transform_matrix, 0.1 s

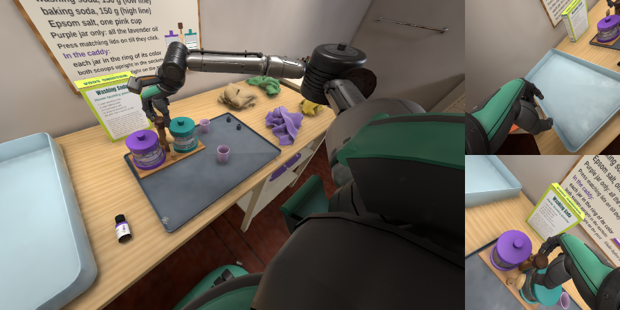R 584 -195 161, -2 0 -100, 96 27 -2, 44, tips 15 17 124, 23 76 125, 6 76 125, -10 41 63, -22 39 58. L 406 386 298, -1 -1 -100, -97 26 1, 29, tips 15 -17 124, 15 -78 125, 6 -44 74, -10 -40 66, -22 -39 59. Base. Head -42 42. Camera 115 -56 495, 46 -50 -73, -66 -74 8
right matrix: -0.270 0.963 -0.017 0.584 0.963 0.270 -0.001 -0.195 0.003 -0.016 -1.000 0.161; gripper: 0.044; thumb: 0.015 0.017 0.124; index: 0.023 0.076 0.125; middle: 0.006 0.076 0.125; ring: -0.010 0.041 0.063; little: -0.022 0.039 0.058
left matrix: -0.261 -0.965 -0.012 0.406 -0.965 0.261 -0.013 0.386 0.015 0.008 -1.000 0.298; gripper: 0.029; thumb: 0.015 -0.017 0.124; index: 0.015 -0.078 0.125; middle: 0.006 -0.044 0.074; ring: -0.010 -0.040 0.066; little: -0.022 -0.039 0.059
base: 0.000 0.000 0.000
head: -0.733 0.734

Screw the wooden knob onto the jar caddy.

right matrix: -0.611 0.791 -0.018 0.585 0.791 0.611 0.005 -0.196 0.015 -0.012 -1.000 0.161; ring: -0.010 0.041 0.064; little: -0.021 0.039 0.059
left matrix: -0.261 -0.965 -0.012 0.407 -0.965 0.261 -0.012 0.386 0.015 0.008 -1.000 0.298
